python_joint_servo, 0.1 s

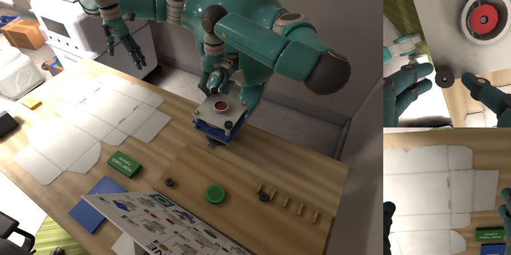R joints 116 77 -43 114 112 -115 -19, 439 -220 957, 0 0 -100, 0 100 0, 126, tips 0 -75 146, 12 74 147, -12 74 147. L joints 126 62 -61 129 112 -98 -98, 362 94 889, 0 0 -100, 96 -29 0, 35, tips 0 27 145, 12 -25 146, -12 -26 146. Torso joints 293. Base. Camera 882 392 1406, -51 -40 -77, -55 83 -7
right.servo_j([2.021, 1.346, -0.754, 1.989, 1.959, -2.006, -0.329])
right.gripper.move(0.126)
right.move_thumb(0.000, -0.075, 0.146)
right.move_index(0.012, 0.074, 0.147)
right.move_middle(-0.012, 0.074, 0.147)
left.servo_j([2.201, 1.085, -1.056, 2.259, 1.954, -1.713, -1.709])
left.gripper.move(0.035)
left.move_thumb(0.000, 0.027, 0.145)
left.move_index(0.012, -0.025, 0.146)
left.move_middle(-0.012, -0.026, 0.146)
torso.move(0.293)
base.move(0.000, 0.000, 0.000)

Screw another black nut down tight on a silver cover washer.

left.servo_j([2.207, 1.085, -1.052, 2.254, 1.962, -1.718, -1.710])
left.gripper.move(0.036)
left.move_middle(-0.012, -0.027, 0.146)
